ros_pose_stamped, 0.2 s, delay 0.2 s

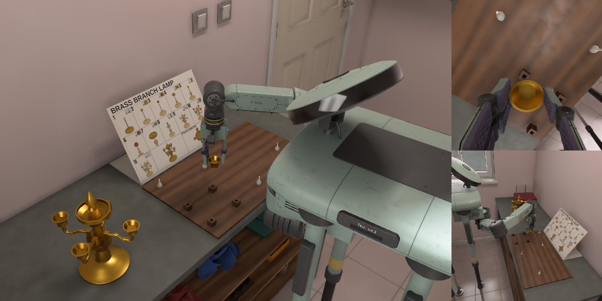R 588 -148 972, 0 -1 -100, -88 -47 1, 43. Base. Camera -133 840 1903, 45 -67 -59, -82 -57 2
pose: {position: {x: 0.5879, y: -0.1482, z: 0.9721}, orientation: {x: 0.858, y: -0.514, z: 0.002, w: 0.005}}
gripper: {position: 0.0431}
base: {forward: 0.0000, left: 0.0000, turn_left: 0.000}

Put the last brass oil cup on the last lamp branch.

pose: {position: {x: 0.6293, y: -0.0350, z: 0.9957}, orientation: {x: 0.855, y: -0.518, z: 0.000, w: 0.001}}
gripper: {position: 0.0373}
base: {forward: 0.0001, left: 0.0000, turn_left: 0.000}
